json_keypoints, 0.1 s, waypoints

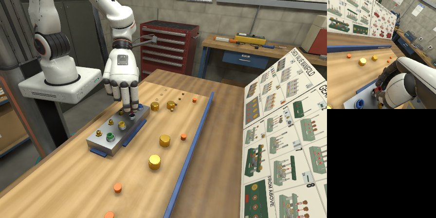R 515 -237 103, 0 0 -100, 29 -96 0, 10, tips 21 51 176, 34 82 178, 9 81 177, -14 61 80, -31 60 72. Base. Camera 694 -722 454, -10 81 -58, 99 16 6
{"arm": {"points": [514.8, -236.3, 223.0, 510.3, -222.8, 103.0, 518.8, -251.1, 103.1], "thumb": [21.5, 50.6, 176.0], "index": [33.6, 81.7, 177.8], "middle": [9.1, 81.2, 177.3], "ring": [-14.2, 60.8, 79.7], "little": [-31.3, 59.7, 71.8]}, "base": [0.0, 0.0, 0.000]}

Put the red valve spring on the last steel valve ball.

{"arm": {"points": [514.3, -237.6, 211.6, 511.3, -228.3, 91.6, 517.3, -247.4, 91.6], "thumb": [22.1, 59.9, 172.8], "index": [32.5, 76.1, 175.9], "middle": [8.9, 76.7, 175.4], "ring": [-14.3, 61.1, 79.6], "little": [-30.8, 59.7, 71.6]}, "base": [0.3, -0.4, 0.000]}
